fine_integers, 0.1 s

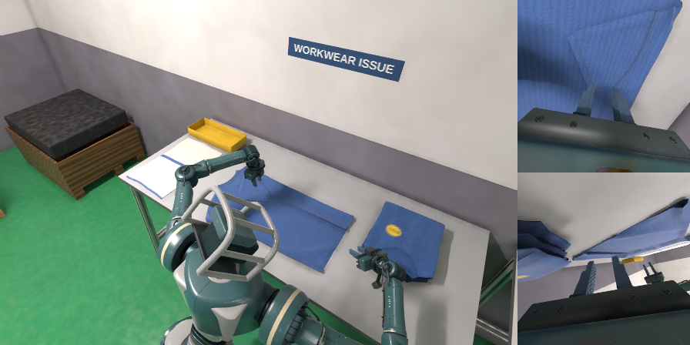R 509 -284 879, 45 71 -55, -83 55 3, 30. L 584 272 911, 20 0 -98, 98 1 20, 30. Base. Camera -302 -367 1923, 61 44 -66, 58 -81 0
50861,-28400,87928,-10301,19539,5906,3017,58381,27227,91149,21007,21278,2217,3018,0,0,0

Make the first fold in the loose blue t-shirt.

49182,-24123,88565,-12018,19563,6634,3017,58361,27219,91190,21002,21273,2211,3018,2,4,0
